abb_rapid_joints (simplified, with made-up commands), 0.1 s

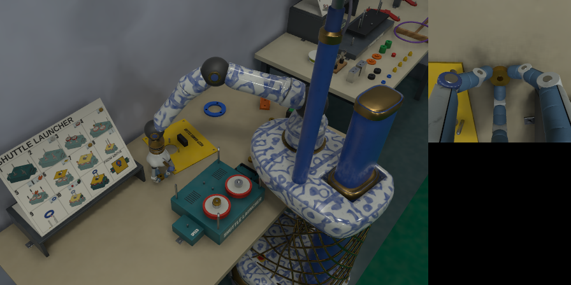R joints -43 67 11 77 -16 37 0, 412 414 755, 0 0 -100, 50 86 0, 22, tips 0 -19 147, 18 10 146, -16 9 147. Torso joints 585. Base. Camera -585 929 2022, 56 -44 -70, -62 -78 0
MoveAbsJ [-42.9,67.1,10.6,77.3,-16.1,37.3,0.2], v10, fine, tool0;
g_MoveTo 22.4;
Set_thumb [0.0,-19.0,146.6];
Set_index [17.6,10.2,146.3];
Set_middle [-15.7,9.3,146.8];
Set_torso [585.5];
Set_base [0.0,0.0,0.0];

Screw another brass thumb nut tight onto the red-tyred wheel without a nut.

MoveAbsJ [-42.7,65.4,10.8,78.2,-15.9,38.0,0.1], v80, fine, tool0;
g_MoveTo 7.7;
Set_thumb [0.0,-11.6,143.7];
Set_index [9.1,5.8,142.7];
Set_middle [-6.4,3.3,141.9];
